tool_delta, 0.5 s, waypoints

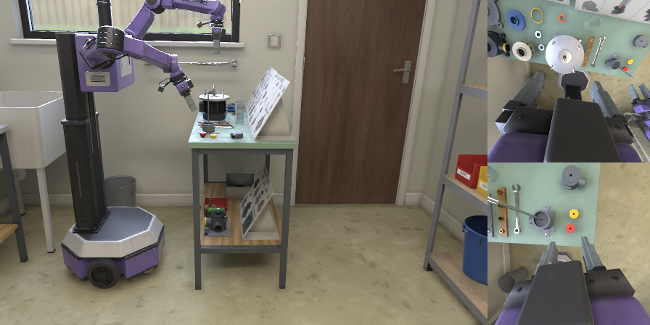R -224 322 1757, 42 90 13, 25 3 -97, 48. L -139 100 2133, 0 100 0, 3 0 -100, 94. Base. Camera 1248, 1 32 95, 100 -2 0

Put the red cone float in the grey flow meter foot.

R500503606505527486500 L500500500
